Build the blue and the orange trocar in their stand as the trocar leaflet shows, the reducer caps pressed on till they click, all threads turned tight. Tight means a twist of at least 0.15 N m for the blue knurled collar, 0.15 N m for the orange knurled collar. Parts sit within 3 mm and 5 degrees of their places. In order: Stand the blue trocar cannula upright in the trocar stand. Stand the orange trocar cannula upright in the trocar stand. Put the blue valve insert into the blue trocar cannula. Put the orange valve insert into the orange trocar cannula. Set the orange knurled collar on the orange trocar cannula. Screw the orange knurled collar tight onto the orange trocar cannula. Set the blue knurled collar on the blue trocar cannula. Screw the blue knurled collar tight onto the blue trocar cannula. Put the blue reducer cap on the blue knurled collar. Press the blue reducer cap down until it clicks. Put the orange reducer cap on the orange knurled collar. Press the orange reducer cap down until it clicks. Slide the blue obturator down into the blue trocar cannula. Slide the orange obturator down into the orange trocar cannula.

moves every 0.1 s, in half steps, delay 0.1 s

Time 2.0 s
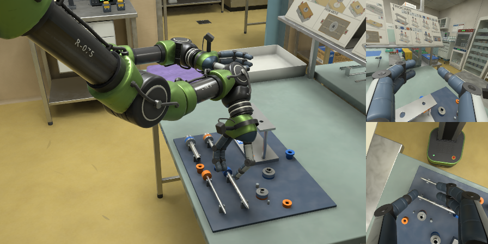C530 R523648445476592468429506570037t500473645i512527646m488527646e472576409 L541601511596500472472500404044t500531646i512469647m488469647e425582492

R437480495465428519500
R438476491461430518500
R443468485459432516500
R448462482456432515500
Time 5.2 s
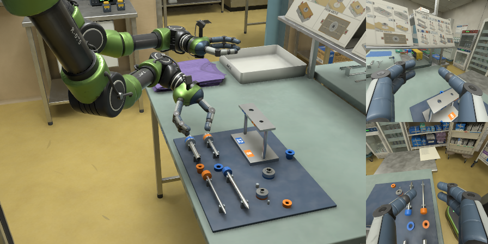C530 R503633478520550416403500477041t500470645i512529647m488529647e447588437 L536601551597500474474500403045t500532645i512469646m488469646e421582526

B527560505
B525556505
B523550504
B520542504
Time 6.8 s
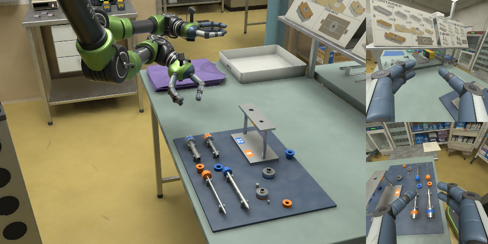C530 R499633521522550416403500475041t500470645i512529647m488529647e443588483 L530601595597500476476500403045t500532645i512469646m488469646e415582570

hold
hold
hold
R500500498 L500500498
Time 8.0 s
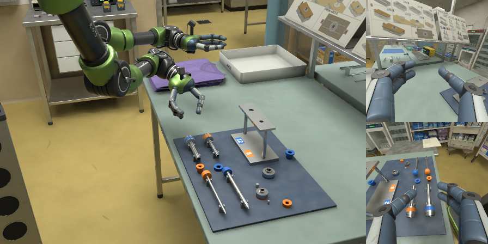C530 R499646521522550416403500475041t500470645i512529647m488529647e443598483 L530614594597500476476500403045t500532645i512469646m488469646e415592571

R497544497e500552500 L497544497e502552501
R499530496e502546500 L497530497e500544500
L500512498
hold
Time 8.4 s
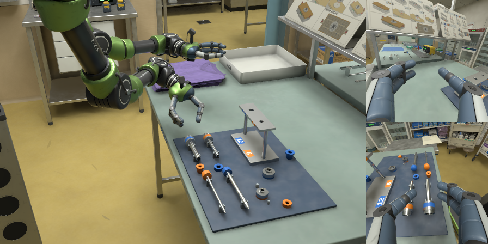C530 R499654521522550416403500475041t500470645i512529647m488529647e443607483 L530621594597500476476500403045t500532645i512469646m488469646e415601570

hold
hold
hold
R501518504
R502536508
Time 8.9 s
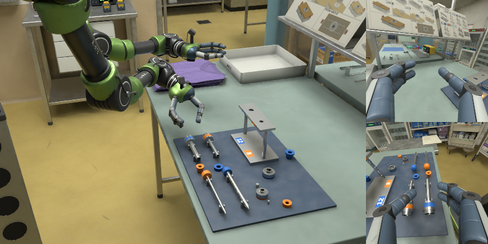C530 R499654521522550416403500475041t500470645i512529647m488529647e443608482 L530621594597500476476500403045t500532645i512469646m488469646e415602570

R503546512
R502540510
R501526506
hold
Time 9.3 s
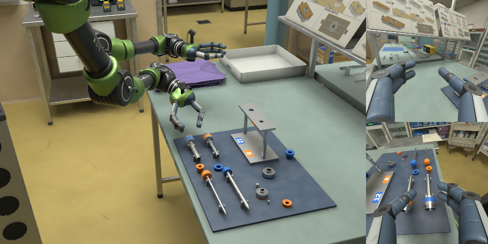C530 R499660523522550416403500475041t500470645i512529647m488529647e445606487 L530621594597500476476500403045t500532645i512469646m488469646e415602570

hold
hold
hold
R497504497
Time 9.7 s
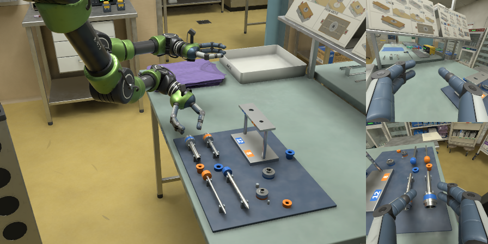C530 R499662523522550416403500475041t500470645i512529647m488529647e445605488 L530621594597500476476500403045t500532645i512469646m488469646e415602570

R497508495
R494516493502502500500
R494524491
R496534493
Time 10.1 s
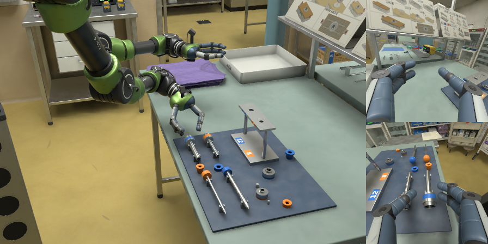C530 R499664523521550416403500476041t500470645i512529647m488529647e445605488 L530621594597500476476500403045t500532645i512469646m488469646e415602570

R499540494
R500540498
R500536498t500504500i500496500m500496500
R500528498t500505500i500495500m500495500
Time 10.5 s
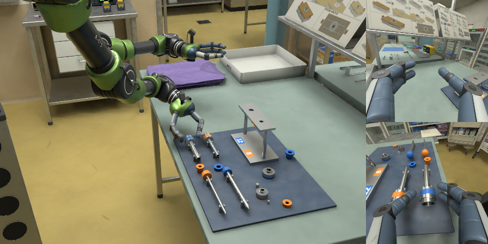C530 R498670522521550416403500476041t500470645i512529647m488529647e446603491 L530621594597500476476500403045t500532645i512469646m488469646e415602570

R500518498t500505500i500495500m500495500
Rt500505500i500495500m500495500
R499502496t500505500i500495500m500495500
Rt500499500i500495500m500499500
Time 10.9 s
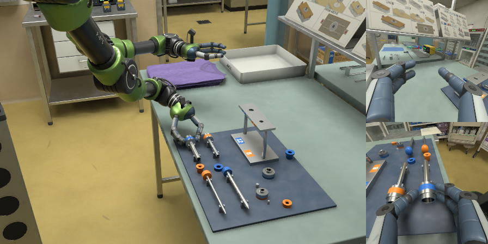C530 R499673523521550416403500476031t500476646i512523647m488524647e447601494 L530621594597500476476500403045t500532645i512469646m488469646e415602570

Rt500505499i500497499m500496499
Rt500514495i500491497m500490497 L499498496
Rt500523491i500486495m500484495
R500488498t500523490i500484494m500483494
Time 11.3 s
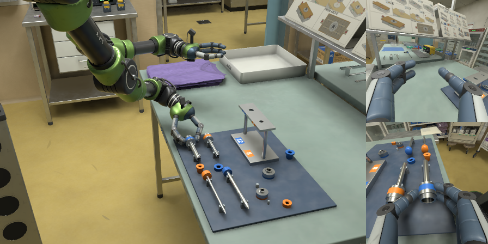C530 R498673522521550416403500476028t500477645i512522647m488523647e447601494 L530621594597500476476500403045t500532645i512469646m488469646e415602570

R500470498t500522491i500482494m500481493
R500446498504502499500
R503428495510504498500t500521492
R516410496523512494500
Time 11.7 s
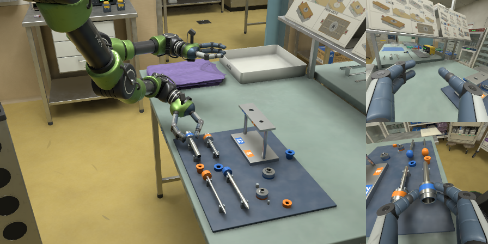C530 R499668523521551417403501476027t500478644i512521647m488522647e446603491 L530621594597500476476500403045t500532645i512469646m488469646e415603570

R538390495541522490500
R559376496558530486500
R573372495566536482500
R579378493569538481500
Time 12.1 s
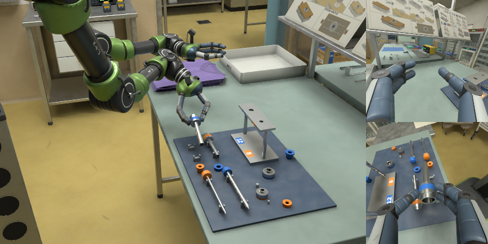C530 R505651523514570430401510490027t500478645i512521647m488522647e446608481 L530621594597500476476500403045t500532645i512469646m488469646e415603570

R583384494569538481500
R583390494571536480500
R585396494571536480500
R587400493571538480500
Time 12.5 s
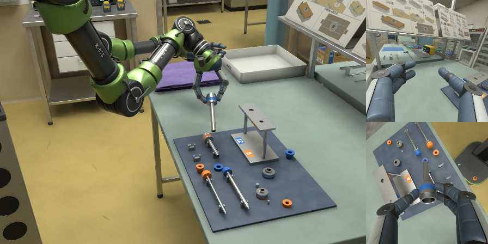C530 R519632523510592462403518519027t500478645i512521647m488522647e451609477 L530621594597500476476500403045t500532645i512469646m488469646e415603570

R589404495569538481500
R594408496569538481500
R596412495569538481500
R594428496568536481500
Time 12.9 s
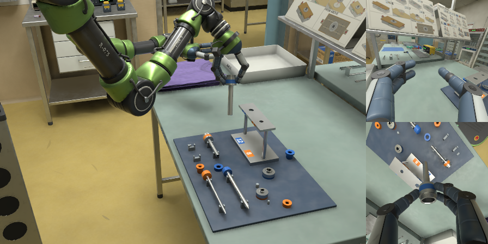C530 R535617524516599499413514547026t500479644i512521646m488522646e459607476 L530621594597500476476500403045t500532645i512469646m488469646e415603570

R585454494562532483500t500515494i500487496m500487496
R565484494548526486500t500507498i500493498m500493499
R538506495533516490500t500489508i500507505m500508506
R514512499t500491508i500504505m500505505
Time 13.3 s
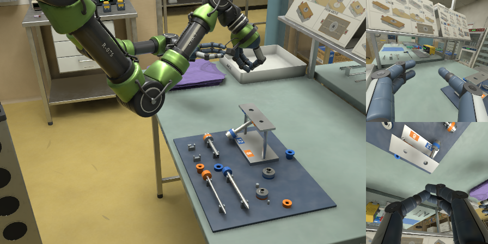C530 R549609524527592528424502565000t500498638i512505642m488505642e466606473 L530621594597500476476500403045t500532645i512469646m488469646e415603570

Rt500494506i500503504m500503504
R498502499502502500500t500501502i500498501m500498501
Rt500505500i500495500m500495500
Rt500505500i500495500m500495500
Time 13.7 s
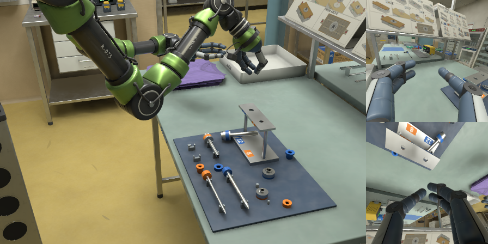C530 R550611524529590532425500566000t500492646i512508647m488508647e465607471 L530621594597500476476500403045t500532645i512469646m488469646e415603570

Rt500503499i500498499m500498499
R494502499508504498500t500497500i500503500m500503500
R488508501521512493500t500487500i500513500m500513500
R480518501539524490500t500480500i500519500m500519500
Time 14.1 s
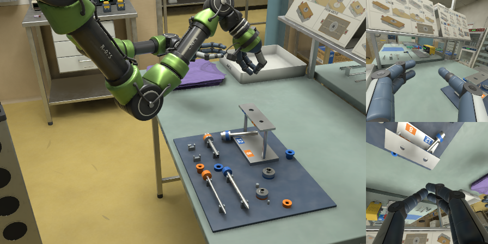C530 R550611524530589534426499567000t500492645i512507646m488508646e465607471 L530621594597500476476500403045t500532645i512469646m488469646e415603570

R472526503554532487500t500480500i500519500m500519500
R469530501565540486500i500514500
R467532502571542487500i500507500
R470532503574542490500i500503500
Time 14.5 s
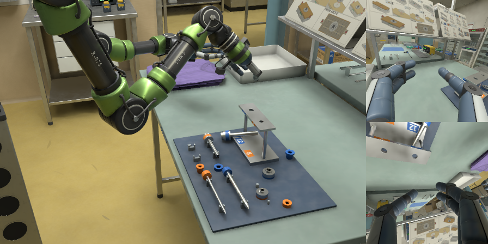C530 R545616526546570554442478578040t500471646i512528647m488528646e452614460 L530621594597500476476500403045t500532645i512469646m488469646e415603570

R470532505574542492500
R472532505575544496500
R472532505576544498500
R474532504576544500500
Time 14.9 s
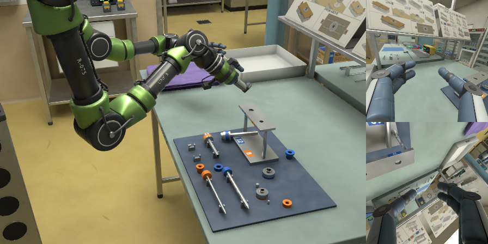C530 R541620527561546565458450575042t500470646i512529647m488529646e441617452 L530621594597500476476500403045t500532645i512469646m488469646e415602570

R476532504575542502500
R477532506576542506500
R479532505574542509500
R479532507575542512500
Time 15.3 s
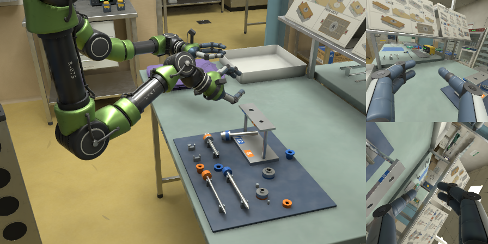C530 R538625528576519562476420555042t500470646i512529647m488529646e432618444 L530621594597500476476500403045t500532645i512469646m488469646e415602570

R481530505576542514500
R481530505574542517500
R483530506573540519500
R483530506573540521500
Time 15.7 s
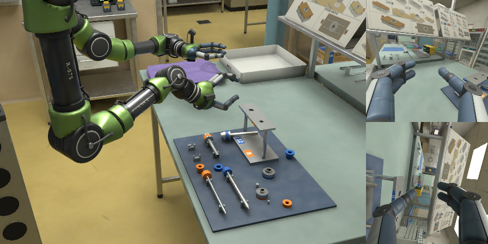C530 R535630529589503546493402519042t500470646i512529647m488529646e429618440 L530621594597500476476500403045t500532645i512469646m488469646e415602570

R483530506574540523500
R485530506572542526500
R485530506571542528500
R487530505569540530500
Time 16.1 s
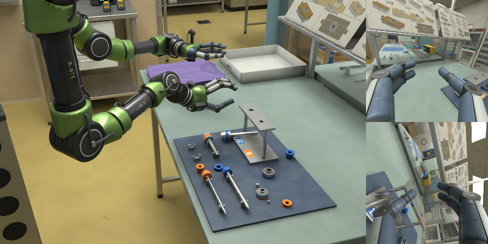C530 R533635530597501524507403477042t500470646i512529647m488529646e430618441 L530621594597500476476500403045t500532645i512469646m488469646e415602570

R487532505569540530500
R489532505568540533500
R491532504568540535500
R491532504567538537500
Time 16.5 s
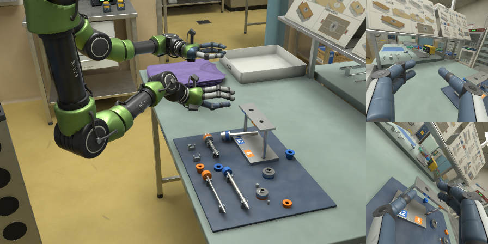C530 R531641530599514503513422439042t500470646i512529647m488529646e432618444 L530621594597500476476500403045t500532645i512469646m488469646e415602570

R492534502565538540500
R492534502566538542500
R494536501564540542500
R496540499564538544500
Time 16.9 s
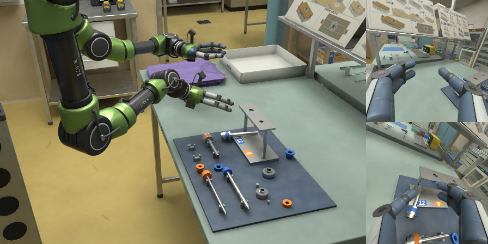C530 R530647531592539491511454412042t500470646i512529647m488529646e434618447 L530621594597500476476500403045t500532645i512469646m488469646e415602570

R498542499562538544500
R498542499558534541500
R500538498549530540500
R500538498536520528500
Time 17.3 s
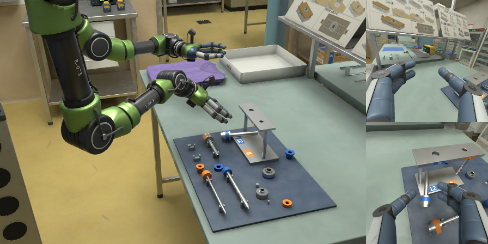C530 R529655531576564491498489401042t500470646i512529647m488529646e435618448 L530621594597500476476500403045t500532645i512469646m488469646e415602570

R500538498520512516500
R500532498
R498520499
hold
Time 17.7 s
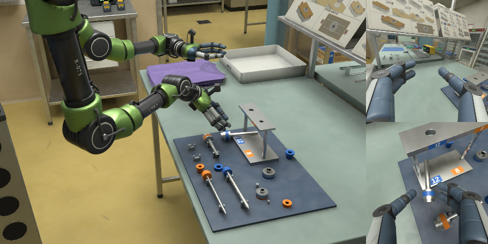C530 R529662531569572494491500400042t500470646i512529647m488529646e436618449 L530621594597500476476500403045t500532645i512469646m488469646e415602570

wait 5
R500498500
hold
hold
hold
R500514498499500494500
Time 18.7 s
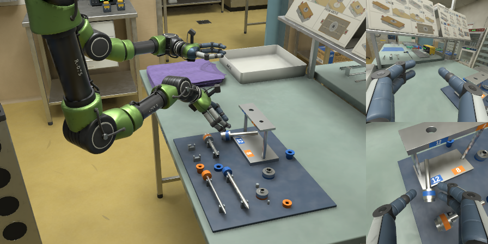C530 R529662531569572494491500400042t500470646i512529647m488529646e436618449 L530621594597500476476500403045t500532645i512469646m488469646e415602570

R501530498500500490500
R501546496499500488500
R501550496500502490500
R501544496
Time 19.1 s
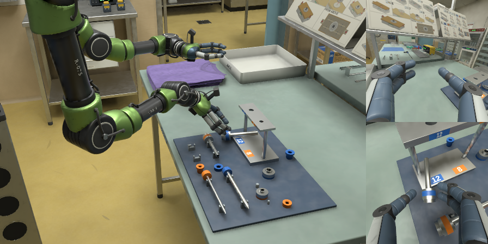C530 R530666531572569493491500400042t500470646i512529647m488529646e436618449 L530621594597500476476500403045t500532645i512469646m488469646e415602570

R500536498t500504500i500496500m500496500
R500524498t500505500i500495500m500495500
R498516499t500505500i500495500
Rt500505500i500495500m500495500
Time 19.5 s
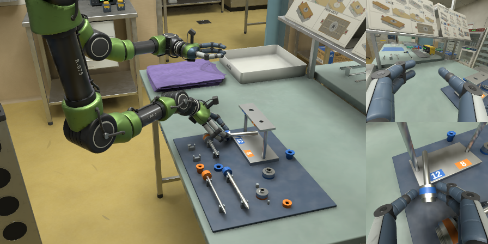C530 R530673531574567492490500401036t500473646i512526647m488526646e436618449 L530621594597500476476500403045t500532645i512469646m488469646e415602570

Rt500505500i500495500m500495500
Rt500501500i500499500m500499500
Rt500509497i500494498m500494498
Rt500517494i500487496m500487496
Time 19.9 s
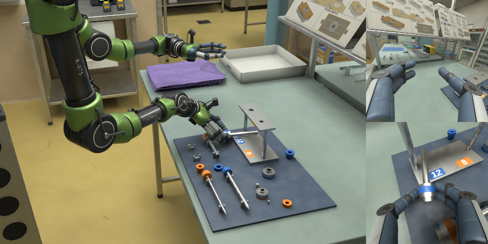C530 R530674531574567493490500400031t500476646i512523647m488524647e436618450 L530621594597500476476500403045t500532645i512469646m488469646e415602570

Rt500523490i500483494m500483494
R500488498t500521491m500483494
R498468499t500521492i500482494m500482494
R493452498m500481494
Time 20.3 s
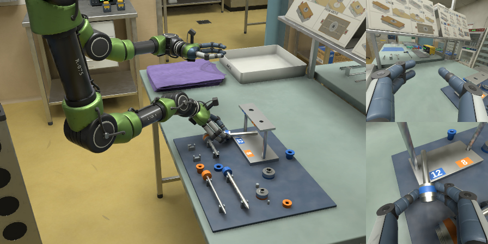C530 R530673531574567492490500400028t500478644i512523646m488523646e436618449 L530621594597500476476500403045t500532645i512469646m488469646e415602570

R484442496
R461440485
R430436474
R407430463493496496500
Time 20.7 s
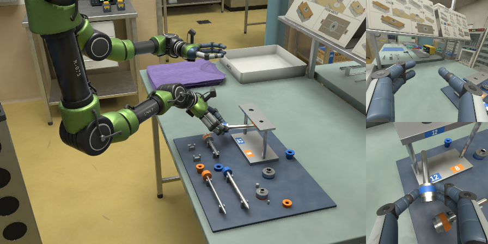C530 R526664530574567493490500400027t500478645i512522646m488523646e434618447 L530621594597500476476500403045t500532645i512469646m488469646e415602570

R401422458482492486500
R412424460467484475500
R432432467452478464500
R453440475441474459500
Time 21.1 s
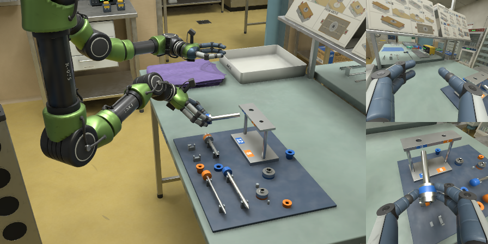C530 R511652523580560490496489401027t500478645i512522646m488523646e427618435 L530621594597500476476500403045t500532645i512469646m488469646e415602570

R466444479434472457500
R475446483430470457500
R482448484428470460500
R490448486429470462500
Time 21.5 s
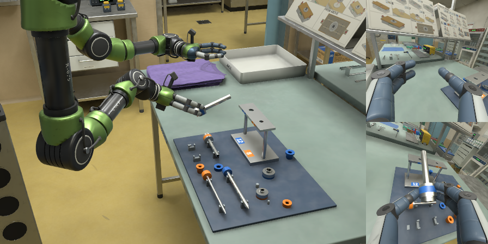C530 R506642520594533487505453412027t500478645i512522646m488523646e426618430 L530621594597500476476500403045t500532645i512469646m488469646e415602570

R496450484427470464500
R503452487427470464500
R507452488426470467500
R512452491424470469500
